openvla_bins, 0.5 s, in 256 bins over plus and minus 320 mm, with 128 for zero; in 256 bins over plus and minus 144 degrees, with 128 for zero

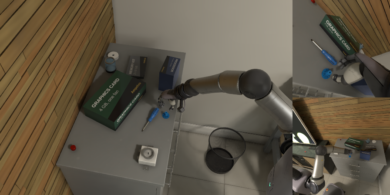R 92 42 1255, -1 64 77, -85 -41 34, 26, tips 13 20 104, 20 59 105, 5 59 105, -8 34 56. Base. Camera 1048, 1 -64 -76

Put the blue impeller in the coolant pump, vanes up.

128 129 129 128 128 128 82 128 128 128 128 128 128 128 128 128 128 128 128 128 128 128
